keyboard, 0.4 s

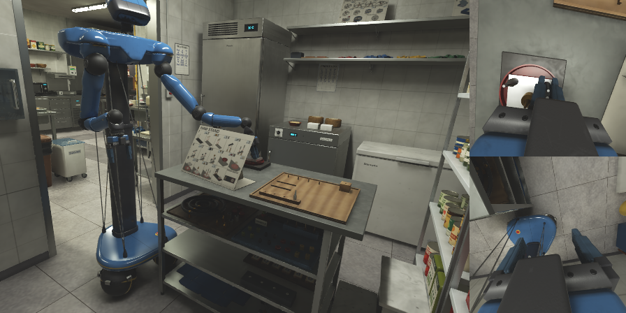R -589 420 1383, 12 99 -9, -55 -1 -83, 94. L 159 446 1664, 33 91 -23, -56 0 -83, 14. Base. Camera 1383, 1 26 96, 100 -5 0

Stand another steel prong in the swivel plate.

L> z10
